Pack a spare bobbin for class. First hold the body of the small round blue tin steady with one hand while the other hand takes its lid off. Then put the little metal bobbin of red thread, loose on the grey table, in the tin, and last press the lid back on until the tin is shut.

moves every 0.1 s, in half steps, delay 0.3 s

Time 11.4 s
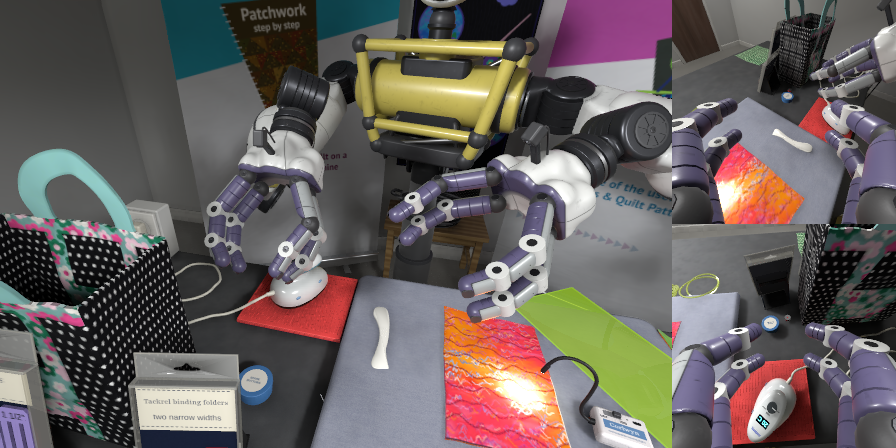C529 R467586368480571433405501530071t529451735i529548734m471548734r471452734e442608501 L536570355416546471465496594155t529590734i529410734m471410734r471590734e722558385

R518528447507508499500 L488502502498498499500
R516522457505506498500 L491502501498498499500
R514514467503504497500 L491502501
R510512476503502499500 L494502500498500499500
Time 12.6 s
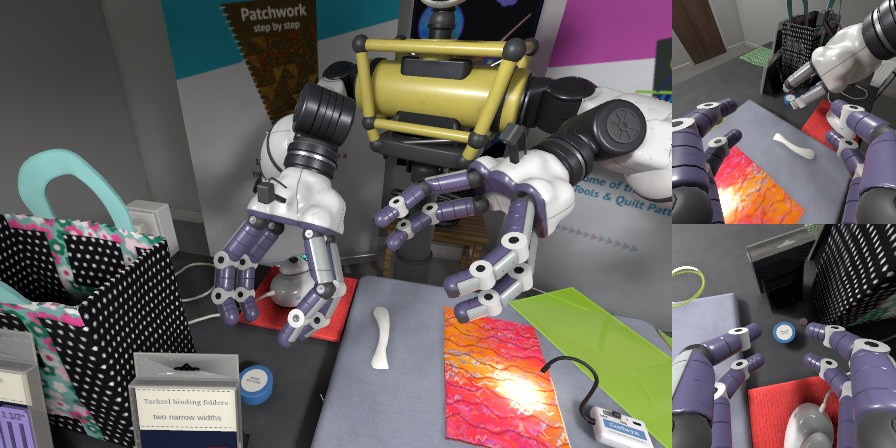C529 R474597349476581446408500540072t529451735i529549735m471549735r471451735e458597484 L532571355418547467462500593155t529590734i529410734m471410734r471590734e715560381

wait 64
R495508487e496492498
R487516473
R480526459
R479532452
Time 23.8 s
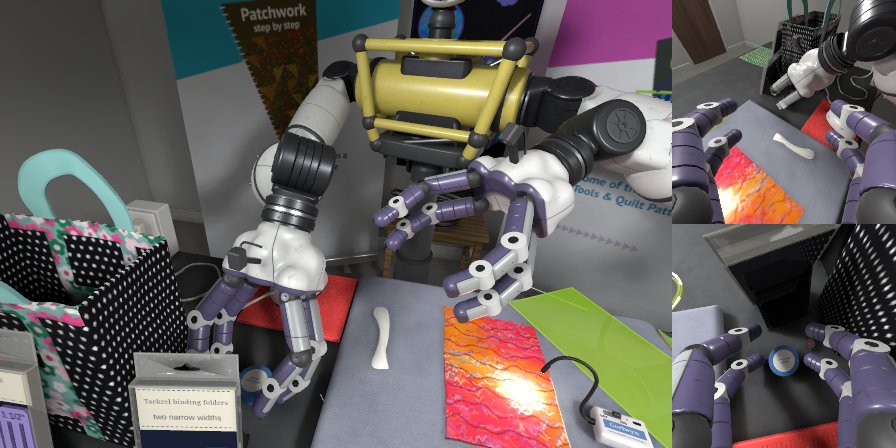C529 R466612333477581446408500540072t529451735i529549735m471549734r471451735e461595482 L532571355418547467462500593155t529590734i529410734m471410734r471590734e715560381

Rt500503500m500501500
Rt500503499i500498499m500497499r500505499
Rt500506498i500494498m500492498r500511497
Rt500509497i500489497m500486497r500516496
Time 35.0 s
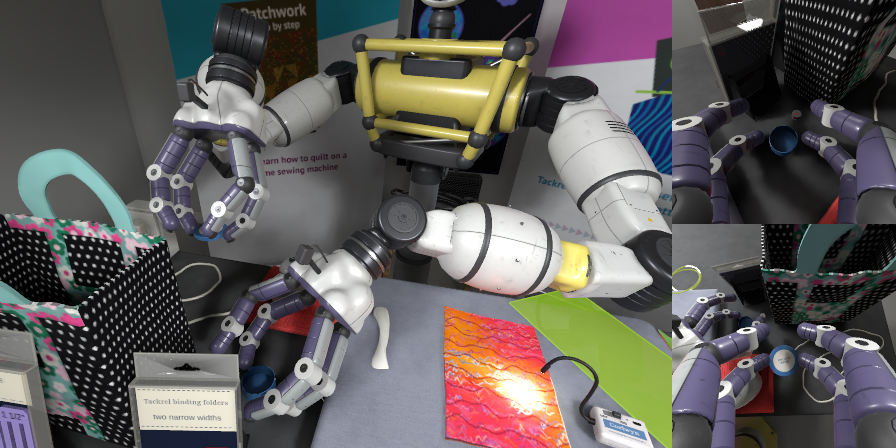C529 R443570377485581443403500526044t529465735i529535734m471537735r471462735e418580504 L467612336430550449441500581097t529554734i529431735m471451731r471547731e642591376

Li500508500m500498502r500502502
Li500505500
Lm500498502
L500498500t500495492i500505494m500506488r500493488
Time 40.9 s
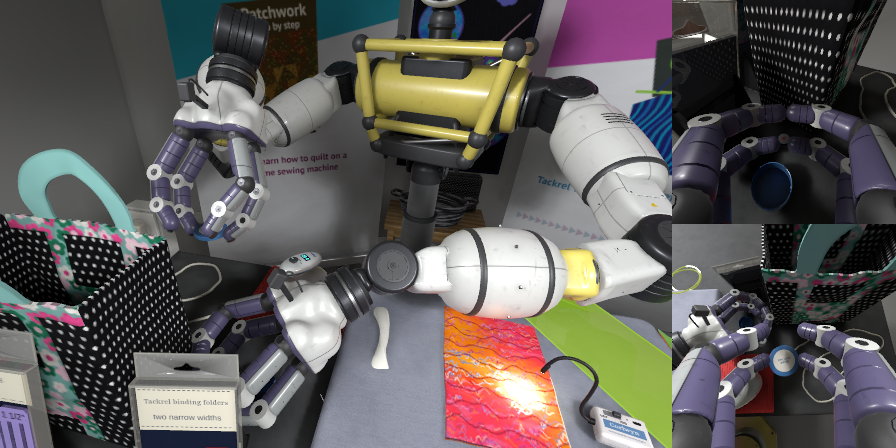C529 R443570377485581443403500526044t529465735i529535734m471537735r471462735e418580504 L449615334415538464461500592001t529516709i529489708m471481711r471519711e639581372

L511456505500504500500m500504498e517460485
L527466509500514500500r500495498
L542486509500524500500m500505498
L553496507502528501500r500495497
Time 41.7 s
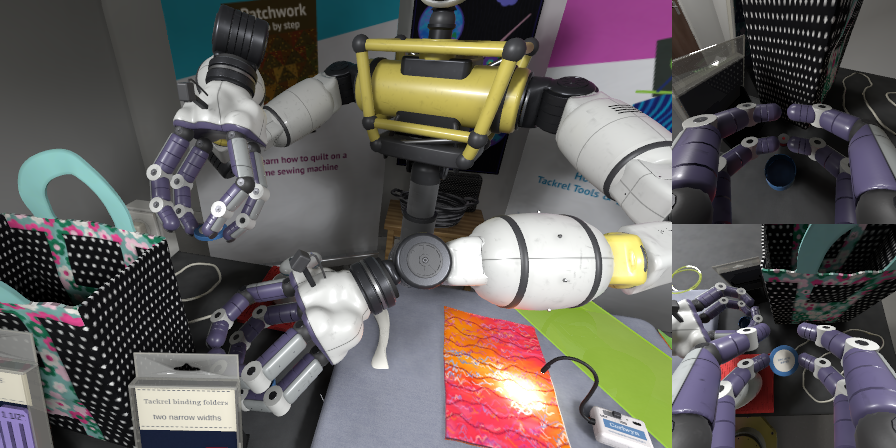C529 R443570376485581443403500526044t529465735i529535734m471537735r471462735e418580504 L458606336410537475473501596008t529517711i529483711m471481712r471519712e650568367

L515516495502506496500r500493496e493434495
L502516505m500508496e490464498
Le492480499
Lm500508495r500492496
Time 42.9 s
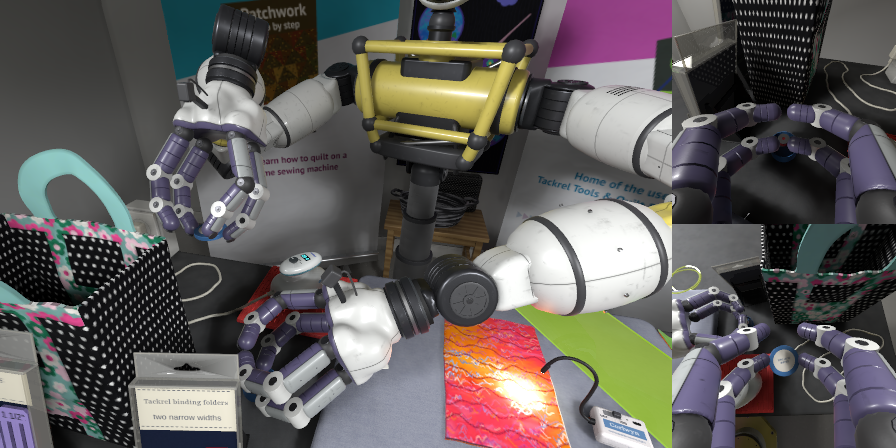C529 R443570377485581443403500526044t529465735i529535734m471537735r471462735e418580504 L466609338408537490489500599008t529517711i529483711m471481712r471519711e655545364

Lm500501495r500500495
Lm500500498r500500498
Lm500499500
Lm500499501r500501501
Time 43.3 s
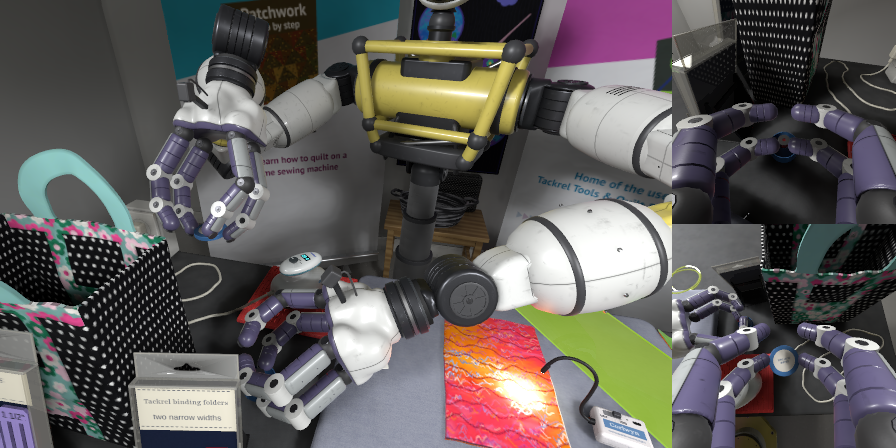C529 R443570377485581443403500526044t529465735i529535734m471537735r471462735e418580504 L466610338408538490489500599020t529523711i529477711m471481707r471520708e655545364

Lm500498502r500502502
Lm500496503r500503503
Lm500497503r500503503
Lm500498502
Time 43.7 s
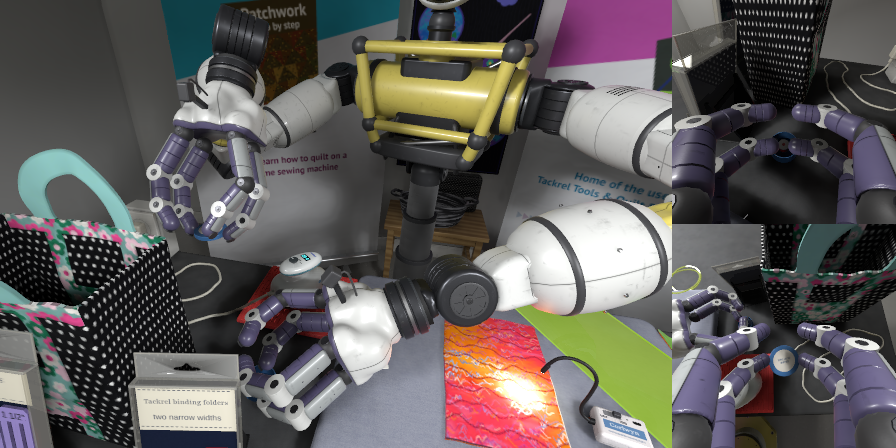C529 R443570377485581443403500526044t529465735i529535734m471537735r471462735e418580504 L466610338408537490489500599022t529524711i529476711m471480707r471520707e655545364

hold
L500486500r500501501
L502466501m500499501
L518446503502496494500
L543434511505492489500
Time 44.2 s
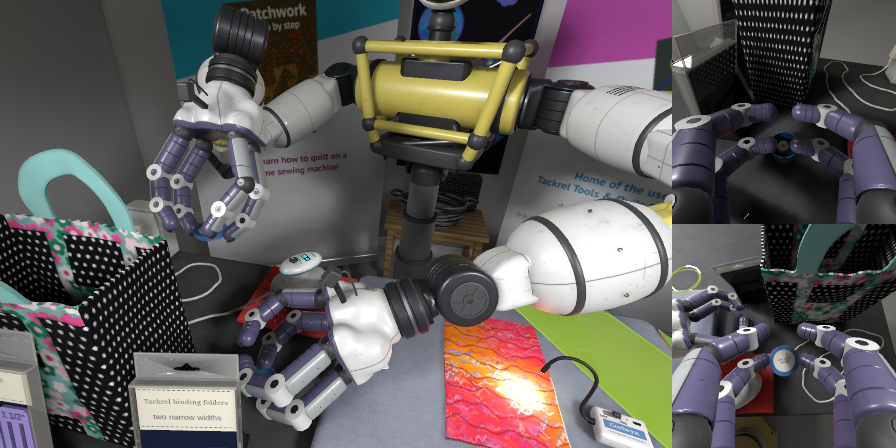C529 R443570377485581443403500526044t529465735i529535734m471537735r471462735e418580504 L466610338408537490489500599022t529524711i529476711m471477710r471523710e655545364

R509506493 L568438518506488481500e557452504
R520518483502502501500 L582444521507486477500e558436507
R534532471502504501500 L586448523508484475500e554430510
R547538459500504500500 L587446521508484475500e549428512
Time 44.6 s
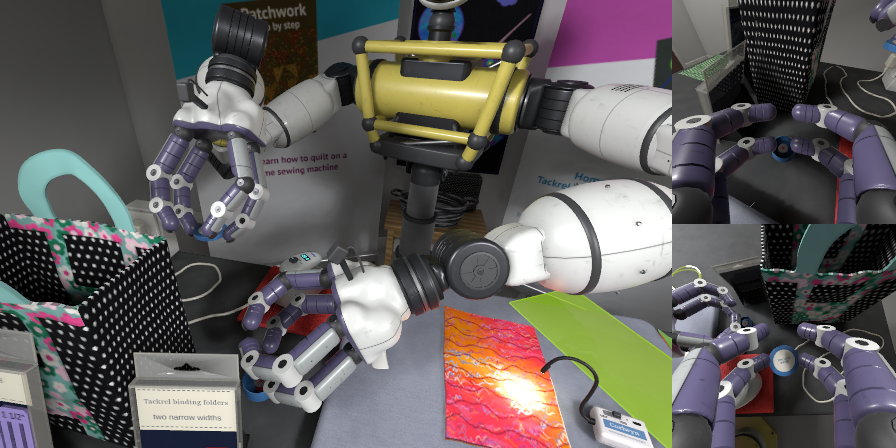C529 R443570377485581443403500526044t529465735i529535734m471537735r471462735e418581504 L471599339410541487485499599022t529524711i529476711m471476711r471524711e661541364

R557550452499504502500 L589452524509484473500e540428514
R562554446499504502500 L588452522512484472500
R562554446497506501500 L589452520512484472500
R561550448497506501500 L587450519510484472500
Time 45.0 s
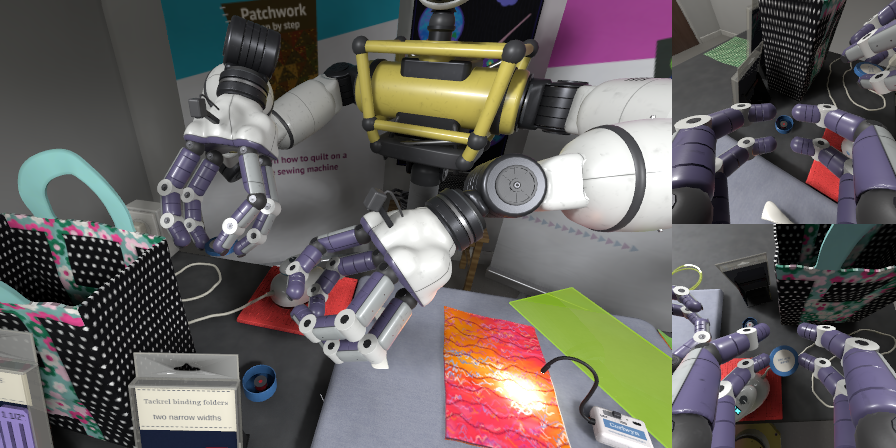C529 R450575371484581444404501527044t529465735i529535734m471537735r471462735e423582500 L490588343419555478473498596022t529524711i529476711m471476711r471524711e675529366

R559552451e546514474 L583454520510484472500
R557550452498504499500e542510477 L579456518509484473500
R544538462 L566466514507488477500
R531526472497502501500 L547476511506490481500
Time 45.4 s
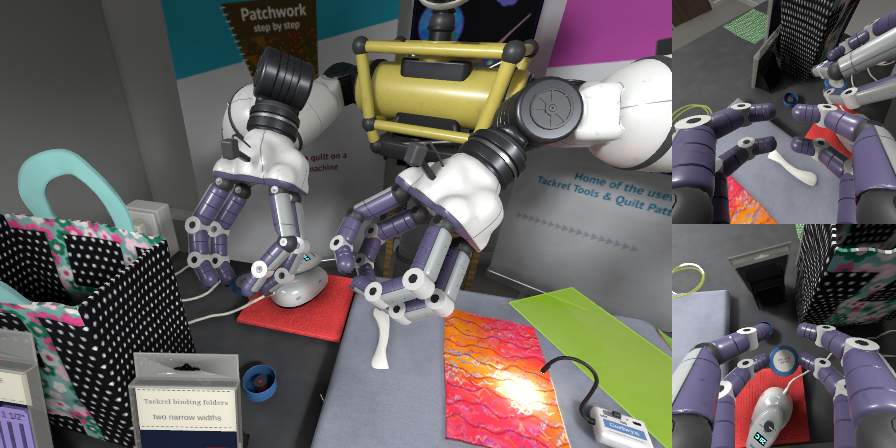C529 R463587359482581445405500531044t529465735i529535734m471537735r471462735e434585492 L510578347433569473460497592022t529524711i529476711m471476711r471524711e684516370

R518516484 L526488505505494487500
L510496502
hold
hold
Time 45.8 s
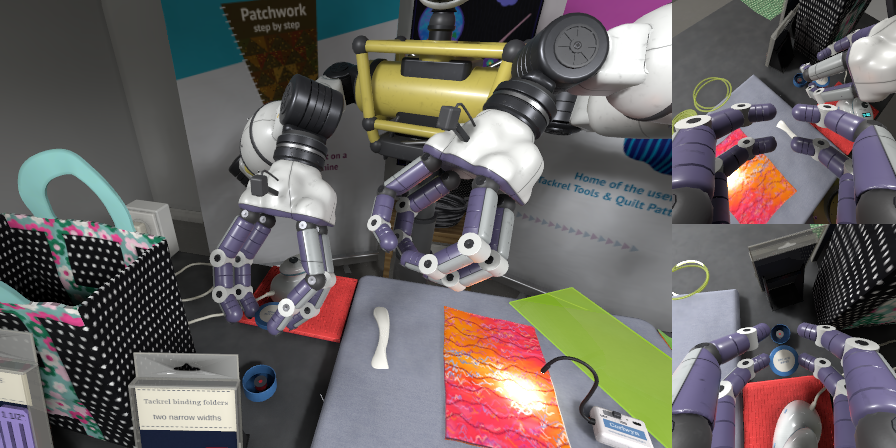C529 R473595351480582446406499534044t529465735i529535734m471537735r471462735e443586487 L525570350446579470451499587022t529524711i529476711m471476711r471524711e688508373

R500500500
hold
R498504490
R494510478
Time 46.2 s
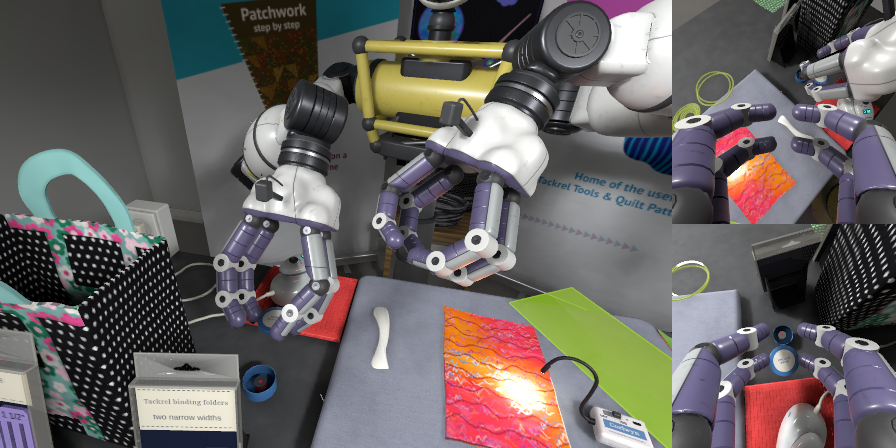C529 R473596350480581445406500534044t529465735i529535734m471537735r471462735e444587487 L526570350448581471450500587022t529524711i529476711m471476711r471524711e688507373

R488518462
R483526447
R482532445e514490488
R484538450
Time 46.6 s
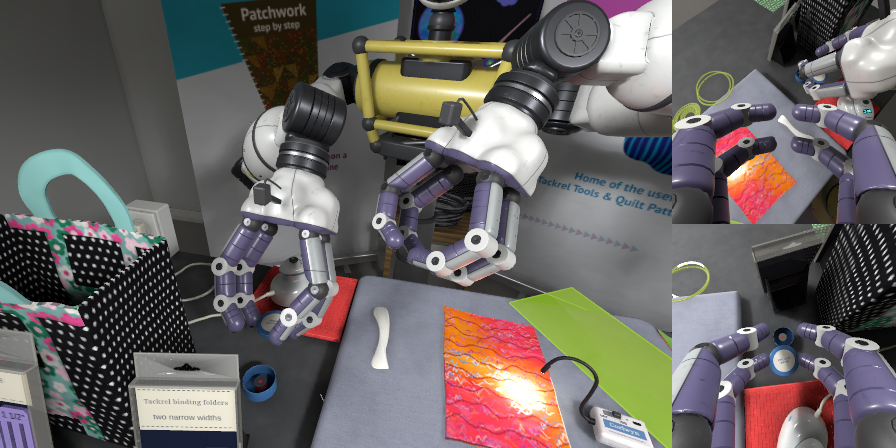C529 R473597347480581445406500534044t529465735i529535734m471537735r471462735e444587486 L526570350449581471450500587022t529524711i529476711m471476711r471524711e687507373

R488538467
R495536485
R499528497
R500524500
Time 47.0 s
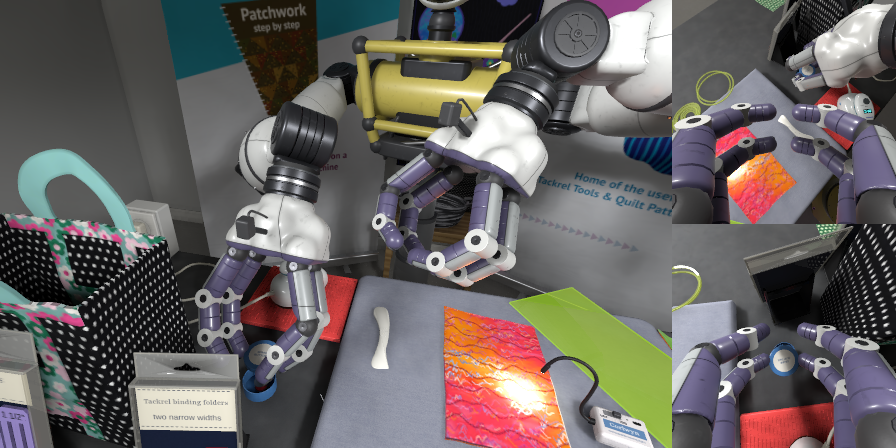C529 R469604336480582446406500534044t529465735i529535734m471537735r471462735e449583482 L526570350449581471450500587022t529524711i529476711m471476711r471524711e687506373

R500520500
R500516500
R499512502m500452479
R500518500 L498500499
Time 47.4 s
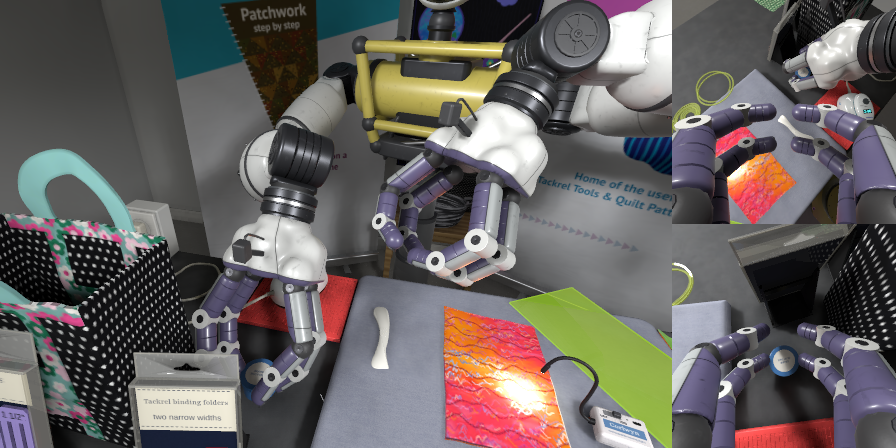C529 R468610334480581445406500534044t529465735i529535734m471537735r471462735e450587483 L526570350449581471450500587022t529524711i529476711m471476711r471524711e687507373

R500522500
R500522500m500452480
R499520502
Rm500452480
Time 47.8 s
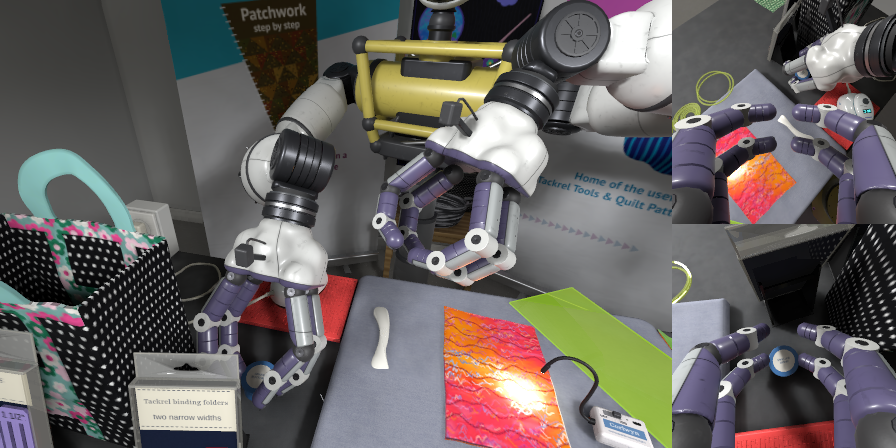C529 R468612334480581445406499534044t529465735i529535734m471537734r471462735e450588484 L526570350449581471450500587022t529524711i529476711m471476711r471524711e687507373

hold
R500518500
Rt500498500i500502500m500454481r500547480
R500512500t500486500i500514500m500466485r500535484
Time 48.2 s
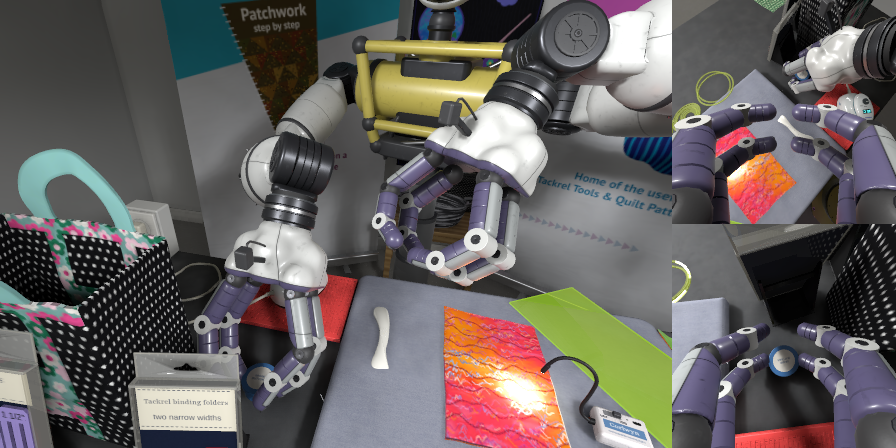C529 R469612334480581445406500534044t529465735i529535734m471537734r471462735e450589484 L526570350449581471450500587022t529524711i529476711m471476711r471524711e687507373

R500502500m500468486r500533485e493494501
R499498502m500470487r500531486e493494501
R499496502m500472488r500529488 L500500500
Rm500474489r500527489
Rm500475491r500524491
Rm500477492r500522492
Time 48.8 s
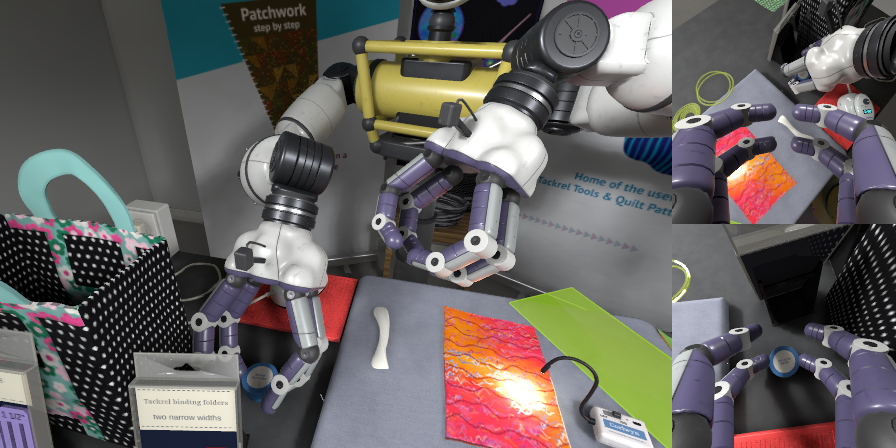C529 R469613334480581445406500534071t529452735i529548735m471538733r471463732e449588484 L526570350449581471450500587022t529524711i529476711m471476711r471524711e687507373

Rm500479493r500520493
Rm500481494r500518494
Rm500483495r500516495
Rm500485496r500514497
Rm500487497r500512497
Rm500489497r500511498
Rm500491498r500509498
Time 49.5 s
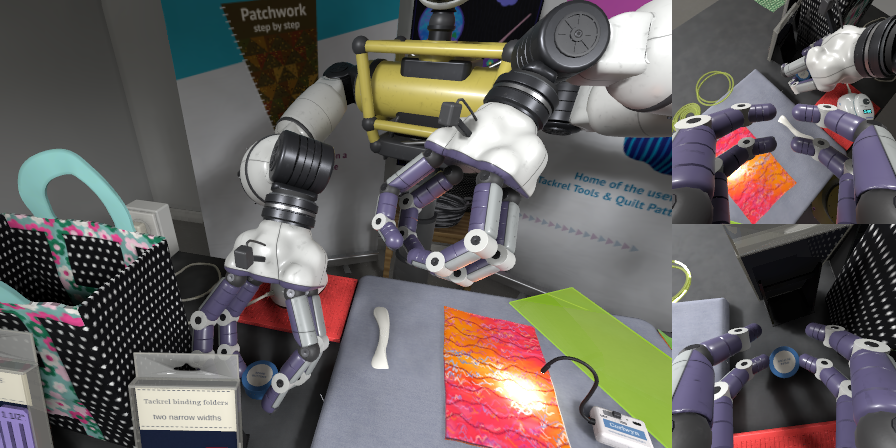C529 R469612334480581445406500534072t529451735i529549735m471538732r471462731e449588484 L526570350449581471450500587022t529524711i529476711m471476711r471524711e687507373

Rm500492499r500507499
Rm500494500r500505500
Rm500496500r500504500
Rm500498500r500502500
Rm500501500r500501500
Rm500502500r500499500
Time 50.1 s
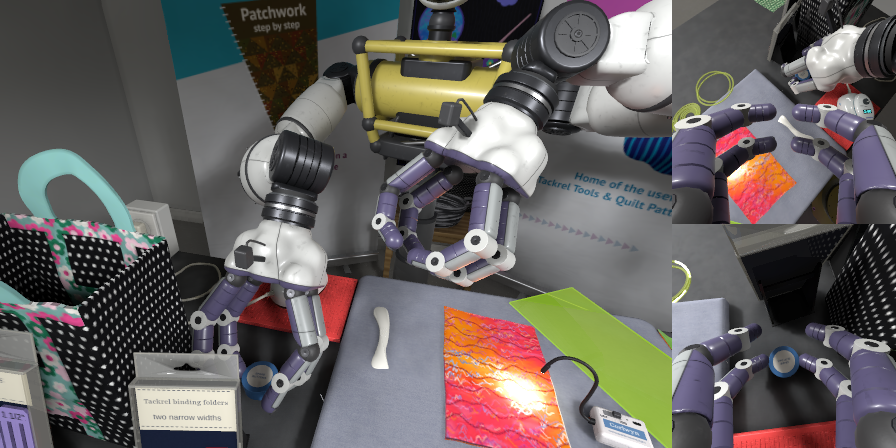C529 R469612334480581445406500534072t529451735i529549735m471539733r471461733e449588484 L526570350449581471450500587022t529524711i529476711m471476711r471524711e687507373

Rm500503501r500497501
Rm500504501r500496501
Rm500506501r500494501
Rm500506501r500494501
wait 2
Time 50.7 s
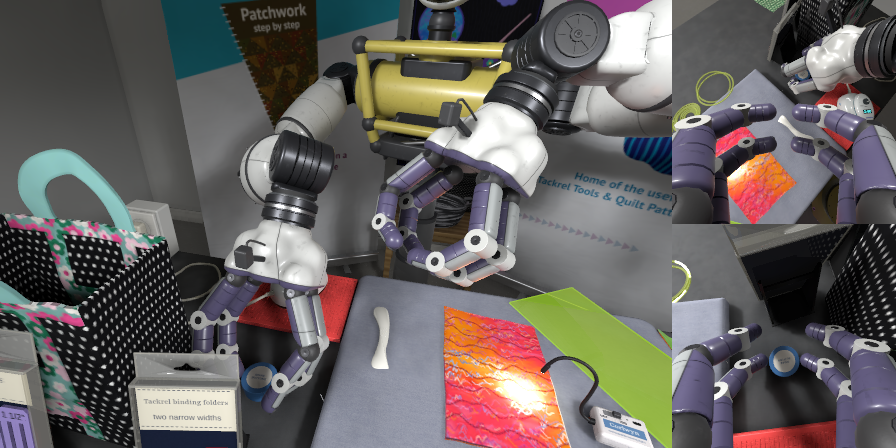C529 R469612334480581445406500534072t529451735i529549735m471543734r471457734e449588484 L526570350449581471450500587022t529524711i529476711m471476711r471524711e687507373

R502478505
R505454515
R508432534
R509426551e476482505
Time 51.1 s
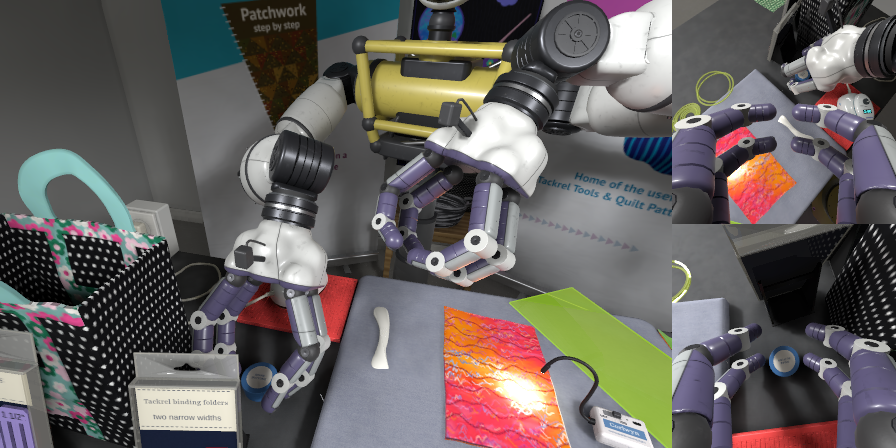C529 R469612334480581445406500534072t529451735i529549735m471548735r471452735e449588484 L526570350449581471450500587022t529524711i529476711m471476711r471524711e687507373

R510424565e470482509
R510428574
R510432576
R510440569
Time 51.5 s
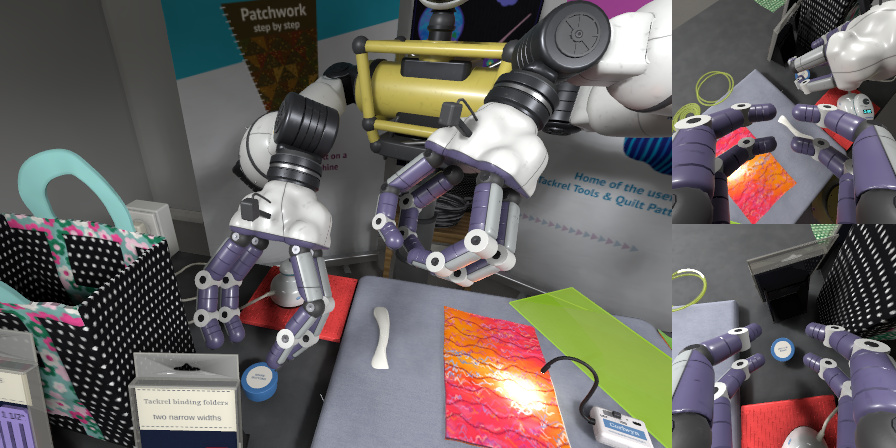C529 R470597343480580443406500534072t529451735i529549735m471548735r471452735e445585485 L526570350448581471450500587022t529524711i529476711m471476711r471524711e687507373

R508454553
R505470535
R504486517
hold
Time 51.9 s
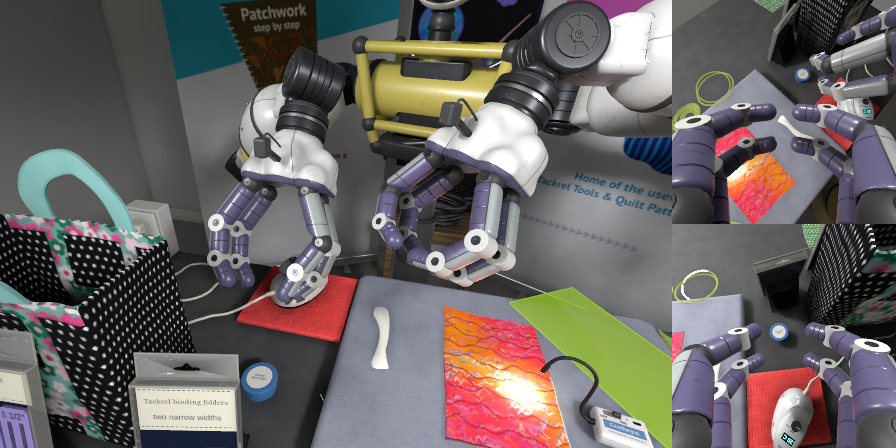C529 R473582358480579443406501533072t529451735i529549735m471548735r471452735e440585488 L526570350448581471450499587022t529524711i529476711m471476711r471524711e687507373

hold
hold
hold
hold
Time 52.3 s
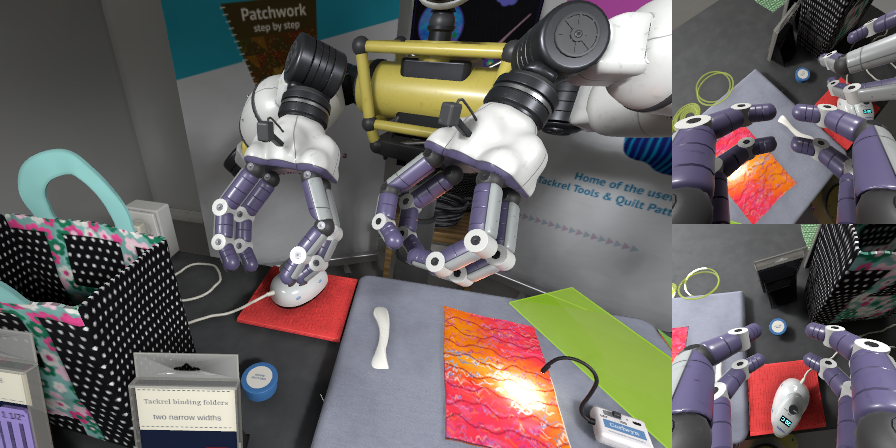C529 R473580362480581444406500534072t529451735i529549735m471548735r471452735e439583488 L526570350449581471450500587022t529524711i529476711m471476711r471524711e687507373

hold
hold
hold
hold
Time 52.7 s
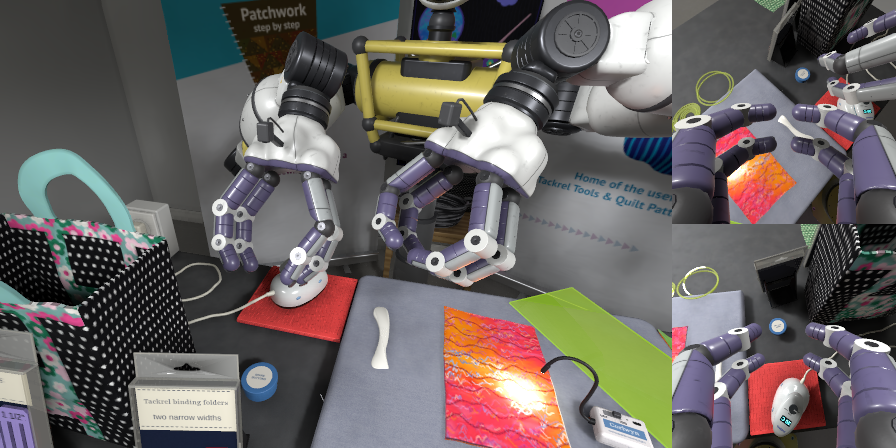C529 R473580362480581445406500534072t529451735i529549735m471548735r471452735e439583488 L526570350449581471450500587022t529524711i529476711m471476711r471524711e687507373

hold
hold
hold
hold
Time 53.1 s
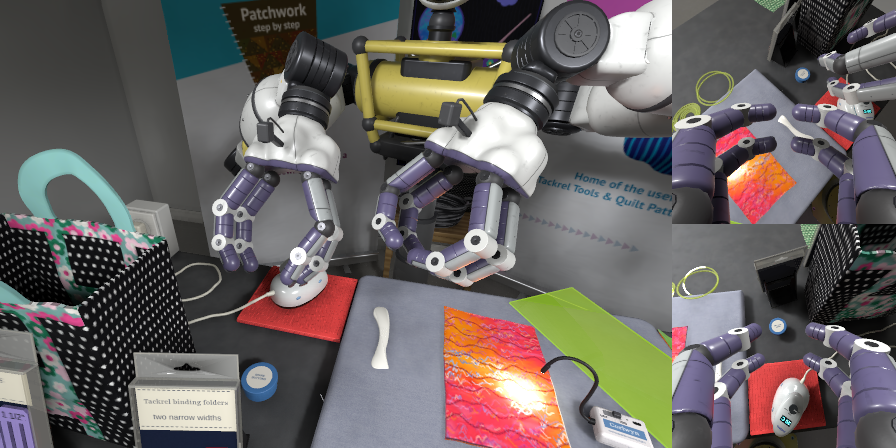C529 R473580362480581445406500534072t529451735i529549735m471548735r471452735e439583488 L526570350449581471450500587022t529524711i529476711m471476711r471524711e687507373

done
